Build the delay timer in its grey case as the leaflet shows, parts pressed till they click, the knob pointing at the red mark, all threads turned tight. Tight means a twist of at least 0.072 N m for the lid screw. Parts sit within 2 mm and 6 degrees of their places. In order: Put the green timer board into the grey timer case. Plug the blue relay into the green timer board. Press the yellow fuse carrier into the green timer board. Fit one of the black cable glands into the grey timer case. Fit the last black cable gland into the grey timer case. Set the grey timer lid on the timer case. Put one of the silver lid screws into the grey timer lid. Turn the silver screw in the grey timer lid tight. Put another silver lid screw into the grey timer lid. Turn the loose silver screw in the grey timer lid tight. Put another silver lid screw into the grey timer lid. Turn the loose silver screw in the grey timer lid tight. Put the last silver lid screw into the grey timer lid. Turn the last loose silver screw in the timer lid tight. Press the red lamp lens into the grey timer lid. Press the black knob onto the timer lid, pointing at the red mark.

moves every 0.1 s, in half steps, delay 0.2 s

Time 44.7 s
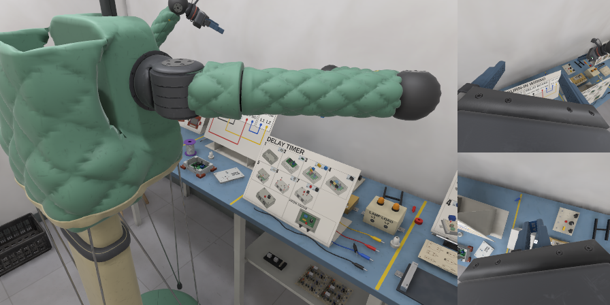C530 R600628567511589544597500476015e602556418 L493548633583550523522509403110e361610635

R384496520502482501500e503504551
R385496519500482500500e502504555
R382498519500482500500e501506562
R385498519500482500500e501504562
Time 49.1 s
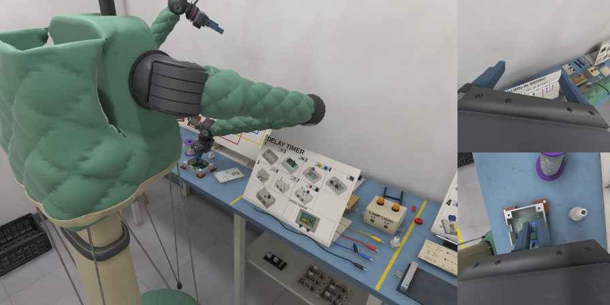C530 R459698591467589531569500573015e571600505 L492548634583550523522509403110e362610635

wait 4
R501506496
R500512494
R498514496
R500510497
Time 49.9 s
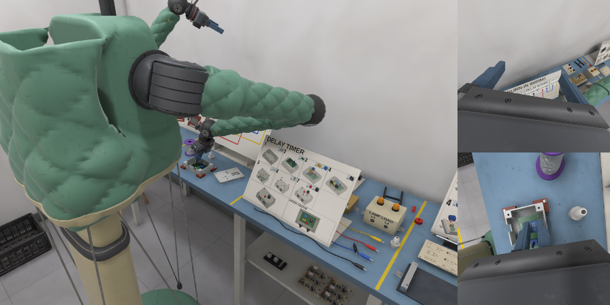C530 R460699591467589531569500573015e571601504 L492548634583550523522509403110e362610635

R500510497
R500512497
R500518497e492504509
R500524497
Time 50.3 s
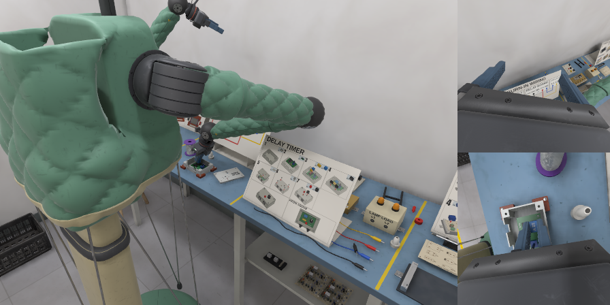C530 R459702591467589531569500573015e570603504 L492548634583550523522509403110e362610635

R500528497
R500528497
R500526497
hold
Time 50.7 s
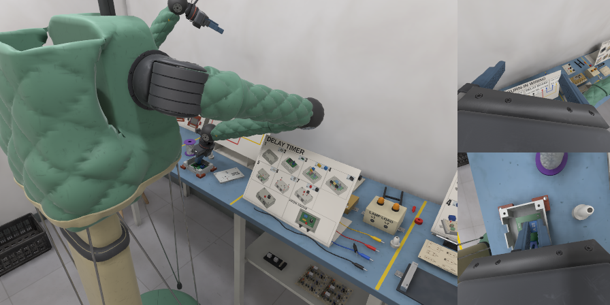C530 R459703591466588532568500573015e570603504 L492547633583550523522509403110e361610635

hold
R500516497
R500506497
R500498497
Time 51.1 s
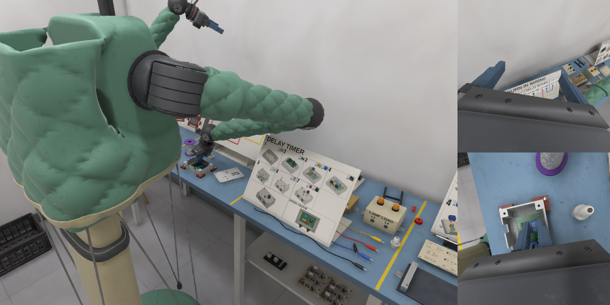C530 R459703591466588532568500573015e570604504 L492548634583550523522509403110e361610635

R500490497
hold
hold
R500494494
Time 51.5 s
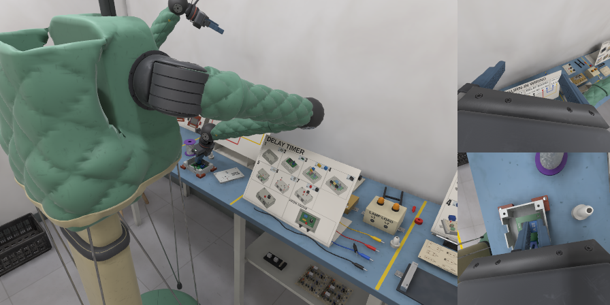C530 R460702591467589531569500573015e570603504 L492548634583550523522509403110e362610635

hold
hold
hold
R500502497
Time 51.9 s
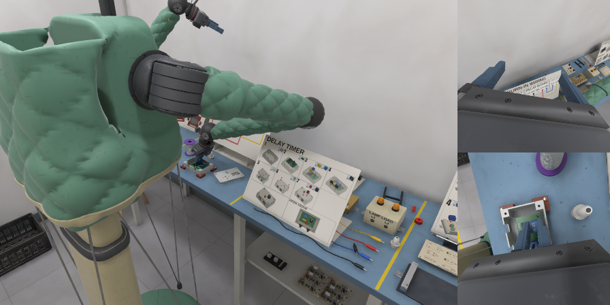C530 R460702591467589531569500573015e570603504 L492547634583550523522509403110e362610635

R500506497500498500510
R500504497500498500507
hold
hold
R500494497
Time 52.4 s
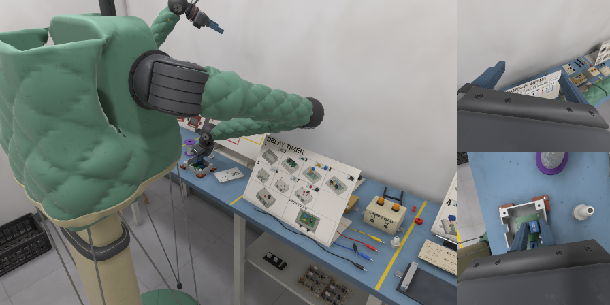C530 R460703591467589531568500573022e570603504 L492548634583550523522509403110e362610635

R500482497
R501464496500502500500e506478505
R510440495500510500500e517470496
R522418493500520500500e524468484
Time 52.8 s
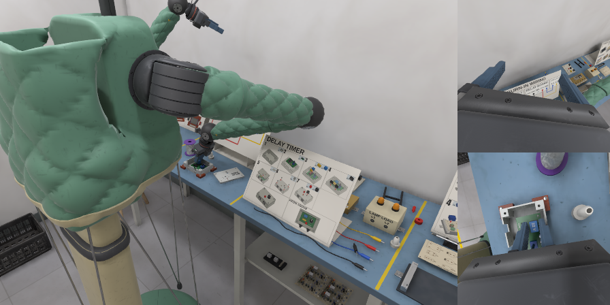C530 R460701591467589531568500573022e571601504 L492548634583550523522509403110e362610635

R532406491500528500500e532466472
R540398490500534500513e533466468
R543394490500538500500e532466467
R542396489500538500500e528466471
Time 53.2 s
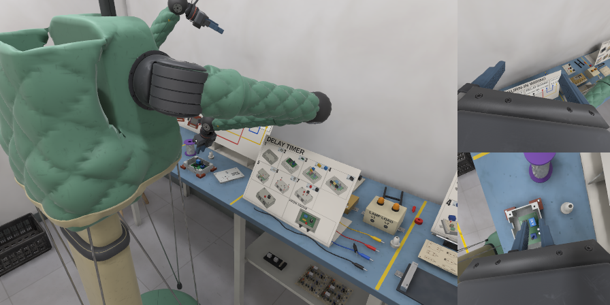C530 R465683590472589536579500561022e578594498 L492548634583550523522509403110e362610635

R543394490500538500500e525462474
R543396487500538500500e524462476
R545398489500536500500e520458480
R547402488500536500500e520456480
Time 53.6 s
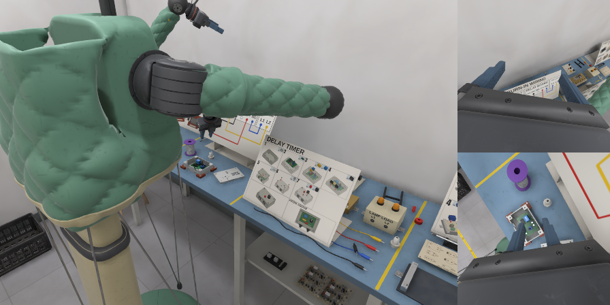C530 R474661588483589542593500537035e584586492 L492548634583550523522509403110e361610635

R554406487500538500500e521456476
R560418483500538500500e521464470
R568430480500538500500e520468465
R572440478498536499500e519472463
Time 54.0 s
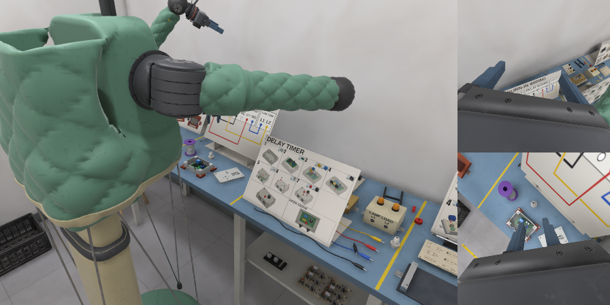C530 R485642586495589545599501511035e589577486 L492548634583550523522509403110e361610635

R578452478498536499500e521474458
R585460476500538500500e522476450
R593470473500538500500
R600478471500538500500
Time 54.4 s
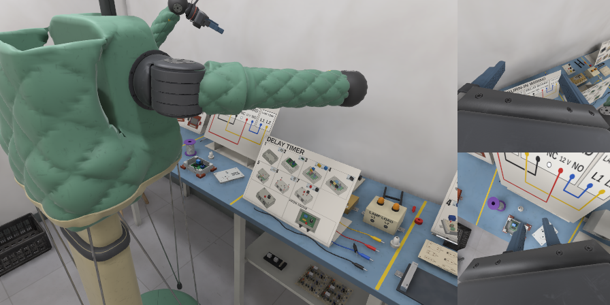C530 R501630582507589545599500484035e594571476 L492548634583550523522509403110e361610635

R604488469498536499500
R608496468500536497500e517496435
R611498467501538498500e516492434
R611496467500538500500
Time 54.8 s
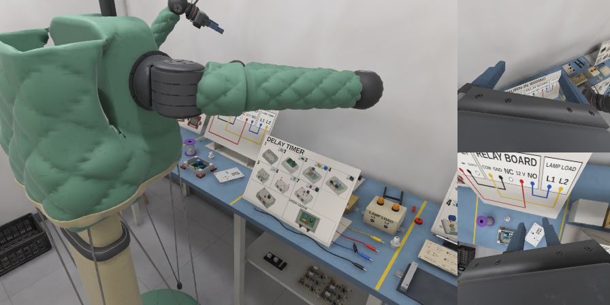C530 R519627577517589541592501461035e598570465 L492548634583550523522509403110e361610635

R611498467500538500500
R611498467500538500500
R610498466498538499500e507498450
R608498468498536499500e506494454
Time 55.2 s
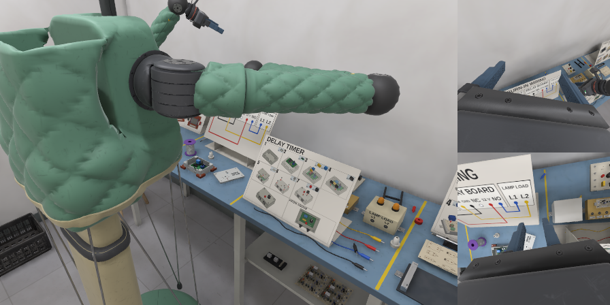C530 R546627570529589534575501434035e601569446 L492548634583550523522509403110e361610635

R610498466500538500500e504494456
R611496465500538500500
R611496465500538500500
R610498466501538498500
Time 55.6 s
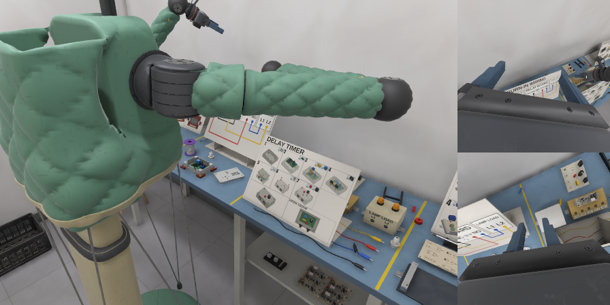C530 R569627564537590525555500416035e602567435 L492548634583550523522509403110e361610635

R604504466500538497500
R597510468498536499500e499502492
R589518472500536500500e500504494
R582526473500538500500e499516502
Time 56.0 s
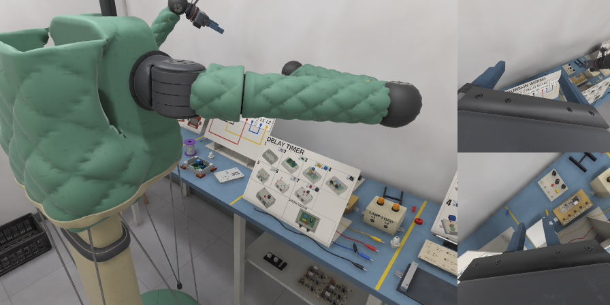C530 R592628557543589513530500405035e602567428 L492547633583550523522509403110e361610635

R573538474500538500500e498522511
R566548476501538498500
R558556479501536498500
R550566480500536500500
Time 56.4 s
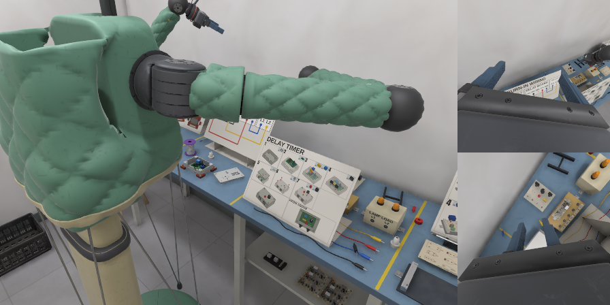C530 R609635552544590501502500400035e602570426 L493548633583550523522509403110e361610635

R543576482498538499500
R537588482498540499500e493546542
R532594485500538500500e491548543
R528598487501538498500e490550545
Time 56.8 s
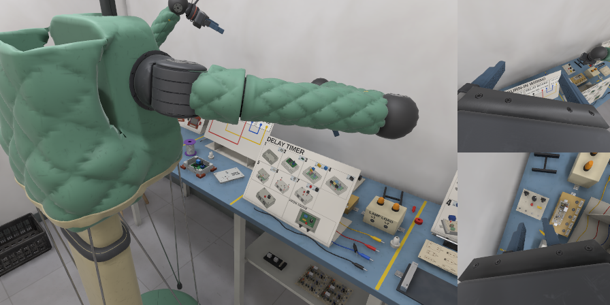C530 R620651548543590489475500403035e601578430 L493548633583550523522509403110e361610635

R525600487501538498500e487554548
R525598487500538500500e485556551
R523590486500534500500e483554546
R521580489501530498500e483552544
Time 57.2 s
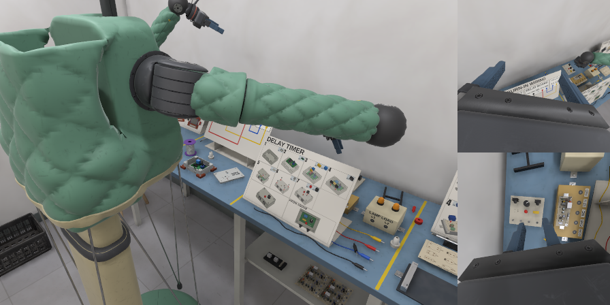C530 R626672546538590477449500414035e599588437 L493548633583550523522509403110e361610635

R515562492501524498500e486540541
R511546494500518500500
R507530495500510500500
R504522495
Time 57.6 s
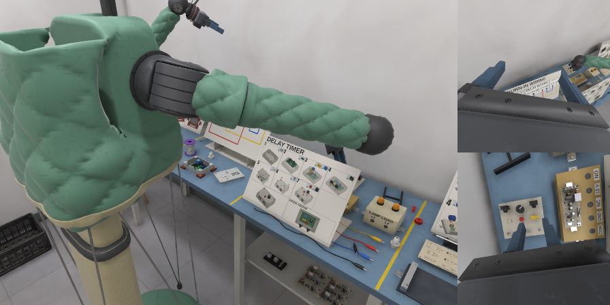C530 R630688544533590470433500426035e597595442 L493548633583550523522509403110e361610635

R505516497
R504512498
R501506498
hold
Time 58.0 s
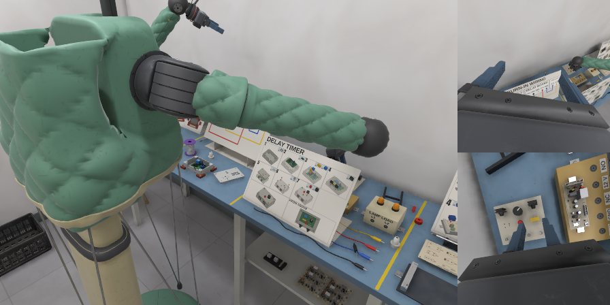C530 R632693543532590469430500428035e596597443 L492548633583550523522509403110e361610635

hold
hold
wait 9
R500508494
R502520491
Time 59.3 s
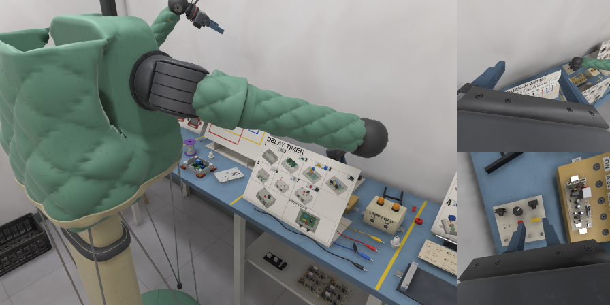C530 R632694543532590469431500428035e596598443 L492548633583550523522509403110e361610635

R508532488
R509534487
R506530490
R504524493
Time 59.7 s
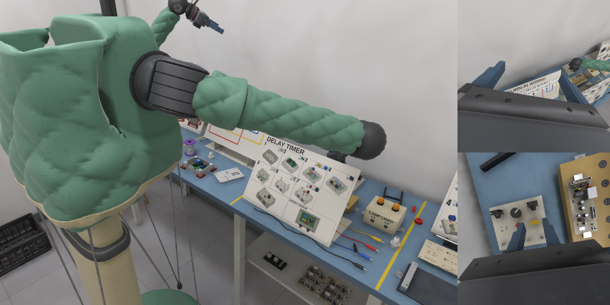C530 R634700542532590469430500428035e595600443 L492548634583550523522509403110e361610635

R501518496
R498514496
R500506497
hold
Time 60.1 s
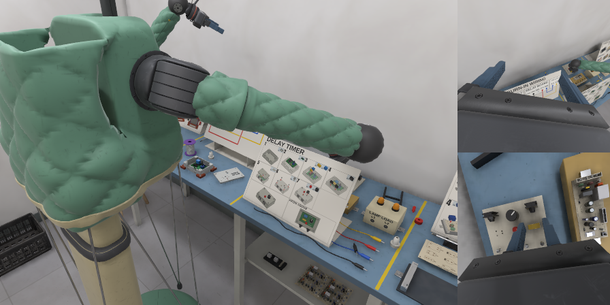C530 R634705541532590469430500428035e594603444 L493548633583550523522509403110e361610635

hold
R498496499501500498465
hold
hold
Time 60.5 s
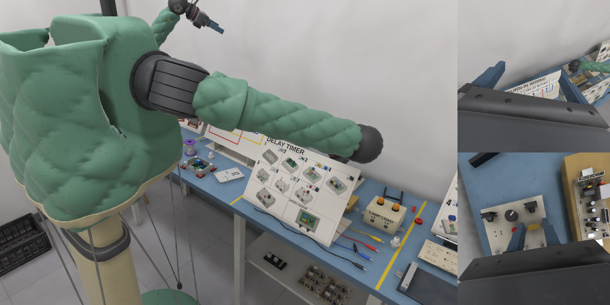C530 R634705541532590469430500428029e594603444 L493548633583550523522509403110e361610635

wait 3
R498482499
R497468500
R492450501500496500500
R482438503499492502500
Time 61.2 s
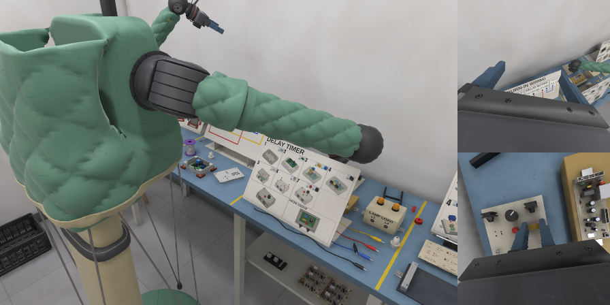C530 R635703541532590469431501428023e594601443 L493548634583550523522509403110e361610635

R472416505500488500500e513462498
R464400508500486500500e514458493
R460392510500484500500e512458492
R458392511499482502500
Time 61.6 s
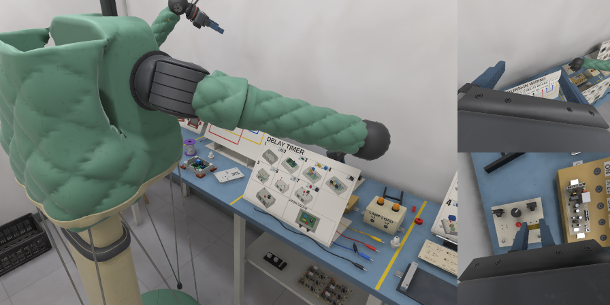C530 R630689542535589472435501424023e597593438 L493548633583550523522509403110e361610635

R460392510499482502500
R460394510499482502500
R460396510500482500500
R458394511500482500500e507462504
